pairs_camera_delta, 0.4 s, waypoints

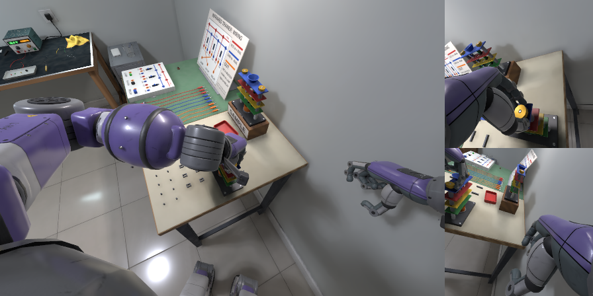R 320 109 415, -17 59 79, -16 -81 57, 30, tips 16 16 107, 16 78 108, 6 44 74, -10 40 66. L 32 46 500, -1 58 82, -52 70 -50, 22, tips 15 -26 124, 24 -62 126, 7 -63 125, -10 -40 66. Base. Camera 604, 0 -58 -82

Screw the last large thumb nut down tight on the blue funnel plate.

R: position x=+0 y=+0 z=+0 grip=+1 thumb thumb_x=-1 thumb_y=+0 thumb_z=+0 index index_x=+0 index_y=+0 index_z=+0 middle middle_x=+0 middle_y=+0 middle_z=-1 ring ring_x=+0 ring_y=+0 ring_z=+0 | L: position x=-1 y=+0 z=+0 rotation rx=-0.4 ry=+22.9 rz=+32.6 grip=-19 thumb thumb_x=+1 thumb_y=-12 thumb_z=-3 index index_x=-2 index_y=+7 index_z=-3 middle middle_x=-1 middle_y=+5 middle_z=-3 ring ring_x=+0 ring_y=+0 ring_z=-2 | base forward=+0 left=+0 turn_left=+0.0
